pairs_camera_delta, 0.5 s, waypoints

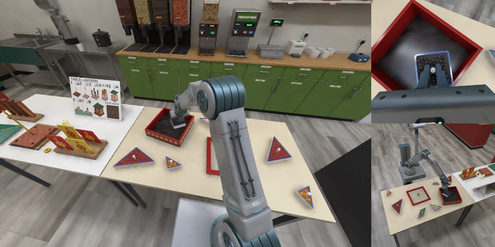R -52 -29 871, -16 32 93, 94 -23 24, 12. Base. Camera 1566, 0 -71 -71

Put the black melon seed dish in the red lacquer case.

position x=+1 y=+14 z=+14 rotation rx=+0.0 ry=+0.0 rz=+0.0 grip=-12 | base forward=+0 left=+0 turn_left=+0.0
